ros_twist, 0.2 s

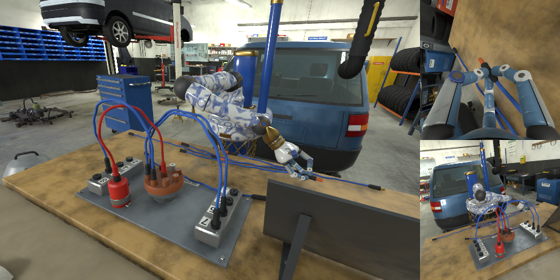R 343 409 44, 0 77 -64, -1 -64 -77, 8, tips 0 -11 144, 12 4 144, -12 4 145. Base. Camera 1044 318 432, -84 -37 -39, -42 91 3

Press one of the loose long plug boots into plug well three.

twist: {linear: {x: 0.000, y: 0.000, z: 0.000}, angular: {x: 0.00, y: 0.00, z: 0.00}}
gripper: {position: 0.000}
thumb: {thumb_x: 0.000, thumb_y: 0.000, thumb_z: 0.000}
index: {index_x: 0.000, index_y: 0.000, index_z: 0.000}
middle: {middle_x: 0.000, middle_y: 0.000, middle_z: 0.000}
cmd_vel: {linear: {x: 0.000, y: 0.000}, angular: {z: 0.00}}
